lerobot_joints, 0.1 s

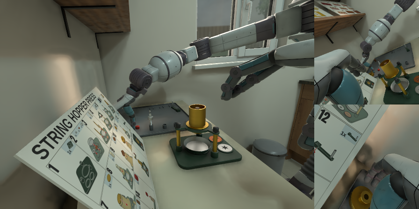R joints 95 36 -96 72 60 -43 40, 911 -187 44, 0 0 -100, 98 18 0, 78, tips 21 9 153, 34 107 155, 9 107 154. L joints -20 110 15 133 44 2 40, 536 192 234, 26 -36 -90, -51 73 -45, 119, tips 21 14 152, 30 -130 154, 6 -130 154. Torso joints 517. Base. Camera 742 435 344, -1 -95 -30, -100 4 -7
{"right_j1.pos": 95.5, "right_j2.pos": 35.5, "right_j3.pos": -96.2, "right_j4.pos": 72.2, "right_j5.pos": 60.1, "right_j6.pos": -43.2, "right_j7.pos": 40.5, "right_grip.pos": 65, "right_thumb_x.pos": 21.1, "right_thumb_y.pos": 9.0, "right_thumb_z.pos": 153.3, "right_index_x.pos": 33.7, "right_index_y.pos": 107.4, "right_index_z.pos": 154.6, "right_middle_x.pos": 8.7, "right_middle_y.pos": 106.7, "right_middle_z.pos": 154.2, "left_j1.pos": -19.9, "left_j2.pos": 110.0, "left_j3.pos": 15.1, "left_j4.pos": 132.9, "left_j5.pos": 44.1, "left_j6.pos": 2.3, "left_j7.pos": 40.4, "left_grip.pos": 100, "left_thumb_x.pos": 21.4, "left_thumb_y.pos": 13.6, "left_thumb_z.pos": 151.9, "left_index_x.pos": 29.9, "left_index_y.pos": -129.7, "left_index_z.pos": 153.6, "left_middle_x.pos": 5.8, "left_middle_y.pos": -130.3, "left_middle_z.pos": 154.4, "t1.pos": 517.0, "forward.pos": 0.0, "left.pos": 0.0, "turn_left.pos": 0.0}

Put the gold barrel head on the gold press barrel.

{"right_j1.pos": 95.2, "right_j2.pos": 35.4, "right_j3.pos": -96.1, "right_j4.pos": 71.9, "right_j5.pos": 59.9, "right_j6.pos": -43.0, "right_j7.pos": 40.4, "right_grip.pos": 66, "right_thumb_x.pos": 21.1, "right_thumb_y.pos": 8.9, "right_thumb_z.pos": 153.3, "right_index_x.pos": 33.7, "right_index_y.pos": 107.8, "right_index_z.pos": 154.6, "right_middle_x.pos": 8.8, "right_middle_y.pos": 106.9, "right_middle_z.pos": 154.3, "left_j1.pos": -20.0, "left_j2.pos": 110.0, "left_j3.pos": 15.1, "left_j4.pos": 132.9, "left_j5.pos": 44.1, "left_j6.pos": 2.3, "left_j7.pos": 40.4, "left_grip.pos": 100, "left_thumb_x.pos": 21.3, "left_thumb_y.pos": 13.5, "left_thumb_z.pos": 151.9, "left_index_x.pos": 30.0, "left_index_y.pos": -129.6, "left_index_z.pos": 153.6, "left_middle_x.pos": 5.8, "left_middle_y.pos": -130.1, "left_middle_z.pos": 154.5, "t1.pos": 517.0, "forward.pos": 0.1, "left.pos": 0.1, "turn_left.pos": 0.0}
